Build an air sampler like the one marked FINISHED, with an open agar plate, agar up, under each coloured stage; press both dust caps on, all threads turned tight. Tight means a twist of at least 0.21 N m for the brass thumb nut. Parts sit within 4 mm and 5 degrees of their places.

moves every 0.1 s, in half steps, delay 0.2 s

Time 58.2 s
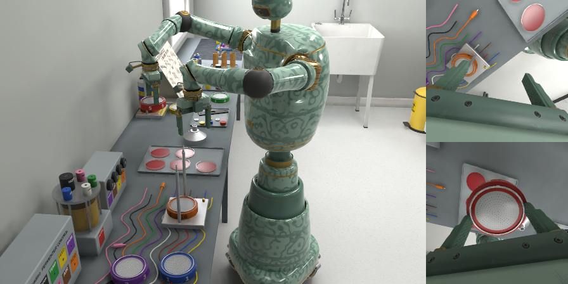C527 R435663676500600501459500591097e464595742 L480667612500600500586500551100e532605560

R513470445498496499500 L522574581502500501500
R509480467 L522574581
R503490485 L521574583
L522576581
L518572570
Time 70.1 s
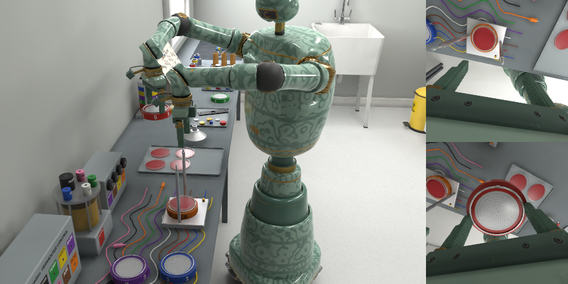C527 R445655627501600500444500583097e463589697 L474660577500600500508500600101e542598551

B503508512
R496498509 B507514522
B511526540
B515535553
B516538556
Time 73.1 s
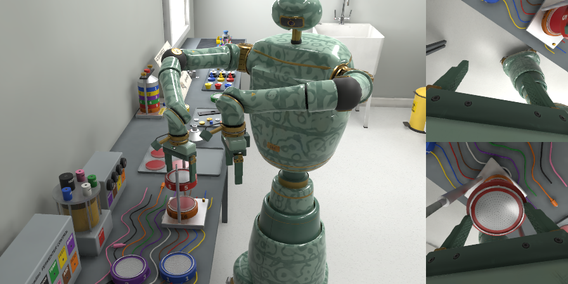C527 R471693567500600500423500564097e463610634 L511660525500600500480500598101e583598518

R502534501
R500514503
hold
R500498500
hold
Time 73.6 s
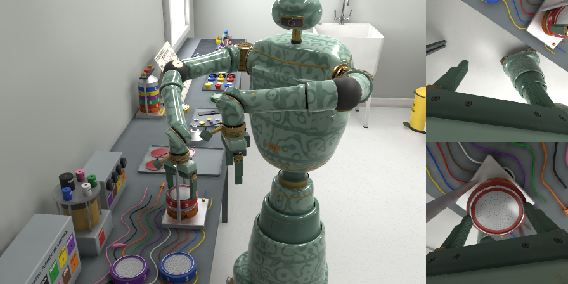C527 R471707567500600500423501563097e464619632 L511660525500600500480500598101e583597518

hold
R502504501
R500514503
R500518503
R502518501
R502516501
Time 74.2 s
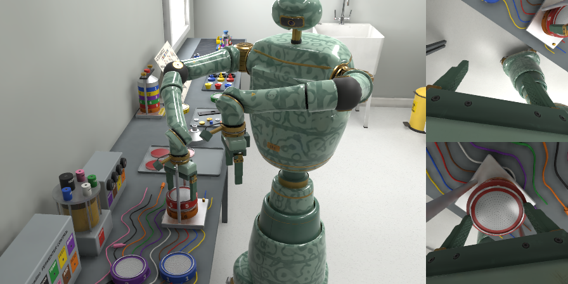C527 R471709567500600500423501563097e464620631 L511660525500600500480500598101e583597518

R502512501
R502506501
hold
R502500501500502500500
hold
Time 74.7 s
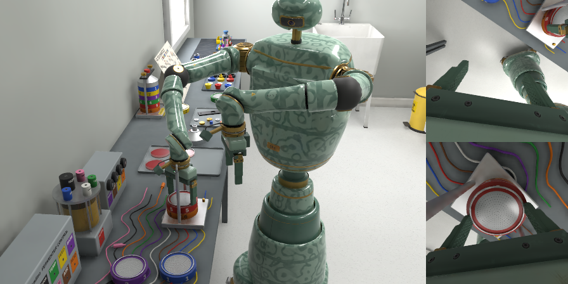C527 R471713567500600500423500564097e465623631 L511660525500600500480500598101e583597518

R502498501500500500500
hold
hold
R500498500500500500510
R500498500500500500508
hold
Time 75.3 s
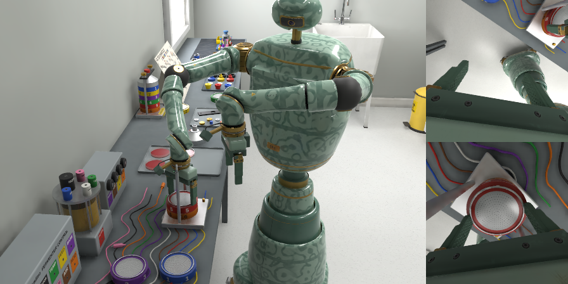C527 R471713567500600500423500564097e465622631 L511660525500600500480500598101e583598518

hold
R502496501
R502486501
R500468500
R500440500
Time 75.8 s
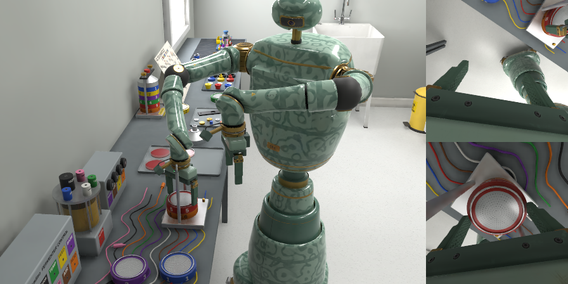C527 R471712567500600500423500564105e465622631 L511660525500600500480500598101e583597518

R502414501
R502396501
R502388501
R502384501e501426518
R503386502e505428514
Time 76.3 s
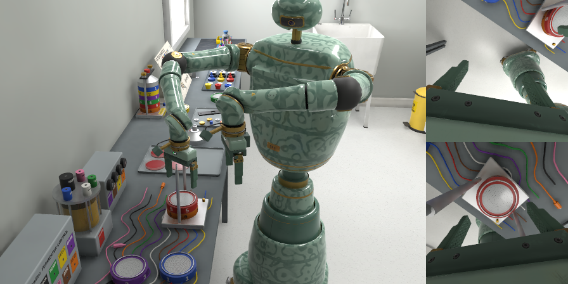C527 R471692567499600500423500564105e463611634 L511660525500600500480500598101e583597518

R498392506e506438519
R491404516e503446527
R473432540501508498500
R455462564501516498500
R440482582500518500500
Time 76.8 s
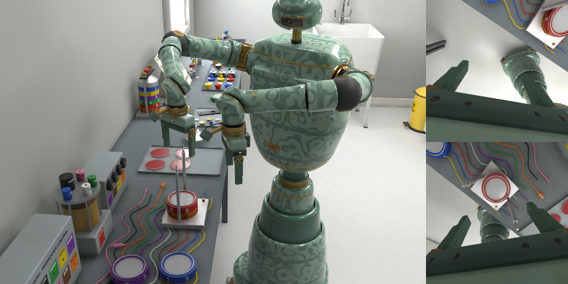C527 R469664570499600500423500564105e464594639 L511660525500600500480500598101e583597518

R434492590500518500500
R433494592500520500500
R433494592500520500500
R433494592503520500500
R431494594503520500500
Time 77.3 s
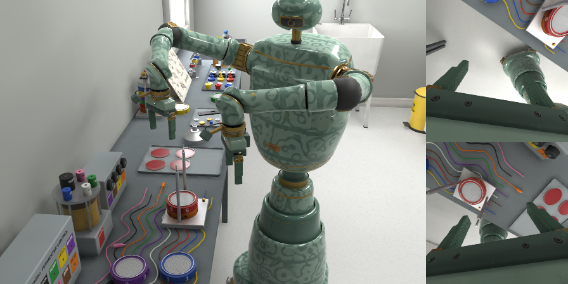C527 R453660592500600499436501577105e457591661 L511660525500600500480500598101e583598518

R431494594500520500500
R431494594500520500500
R433494592502520501500
R433494592502520501500
R433494592502520501500
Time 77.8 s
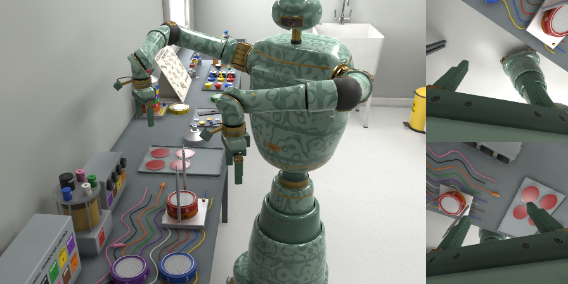C527 R434659616500600499451501587105e455594684 L511660525500600500480500598101e583598518

R431494594502520501500
R431494594502520501500
R434494593500520500500
R437494585500518500500
R444494576502516501500e503520520
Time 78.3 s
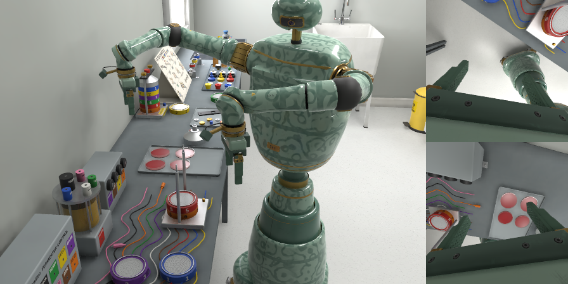C527 R416658641500600499468501595105e457600699 L511660525500600500480500598101e583598518

R459496556502512501500e500516510
R474498535502508501500e501510506
R488498516
hold
hold
